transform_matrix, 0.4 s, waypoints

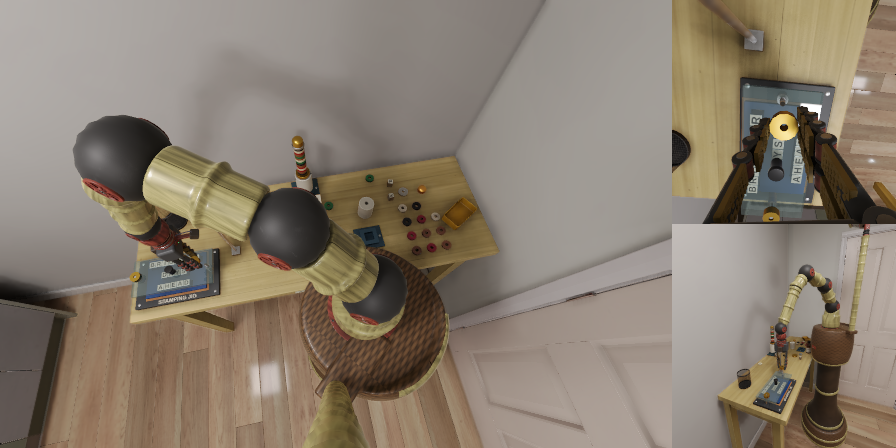R 588 200 141, -1 0 -100, -84 54 1, 33. Camera 19 147 1070, 26 -34 -90, -79 -62 1
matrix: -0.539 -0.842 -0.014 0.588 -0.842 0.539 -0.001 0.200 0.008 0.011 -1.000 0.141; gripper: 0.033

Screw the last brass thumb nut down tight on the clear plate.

matrix: -0.539 -0.842 -0.015 0.581 -0.842 0.539 -0.001 0.187 0.009 0.012 -1.000 0.112; gripper: 0.025
